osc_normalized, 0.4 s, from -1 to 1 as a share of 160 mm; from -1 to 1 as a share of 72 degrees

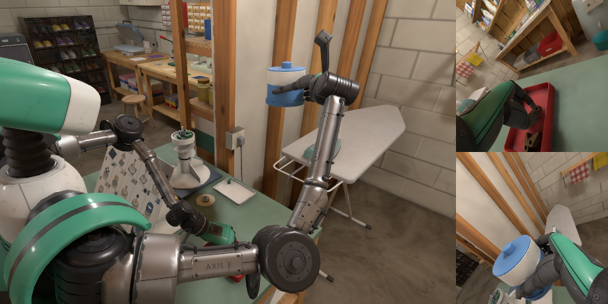R 625 -152 523, 8 93 -37, 100 -9 -1, 91, tips 15 -11 123, 20 96 126, 3 95 126, -13 93 122, -28 94 107. L 388 -143 30, 20 -8 -98, -59 79 -18, 0, tips 16 -36 124, 16 -58 125, 7 -45 64, -11 -43 57, -22 -41 52. Base. Camera -12 -542 738, 61 61 -50, 71 -71 0

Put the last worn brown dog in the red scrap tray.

[0.000, 0.000, 0.000, 0.000, 0.000, 0.000, -0.59, 0.000, 0.000, 0.000, 0.000, 0.000, 0.000, 0.000, 0.000, 0.000, 0.000, 0.000, 0.000, 0.000, 0.000, 0.000, -0.001, 0.000, -0.022, 0.000, 0.000, 0.000, 0.94, -0.006, 0.051, 0.014, -0.004, -0.052, 0.013, 0.000, 0.000, 0.000, 0.000, 0.000, 0.000, 0.000, 0.000, 0.000, 0.000, 0.000, 0.000]
